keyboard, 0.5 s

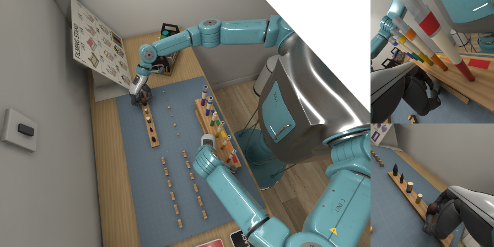R -190 686 451, 17 95 -26, -76 -4 -64, 8, tips 17 29 106, 18 61 108, 6 43 73. L 91 689 224, 0 100 0, -8 0 -100, 2, tips 18 -33 106, 18 -58 107, 6 -44 72. Base. Camera 717, 0 89 45, 100 0 0

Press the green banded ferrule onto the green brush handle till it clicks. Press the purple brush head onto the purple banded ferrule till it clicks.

R> x8 thumb 0 6 -2 index 0 -6 -2 middle 0 0 -4 L> a5 r66 w11 e6 x2 middle 0 0 -5
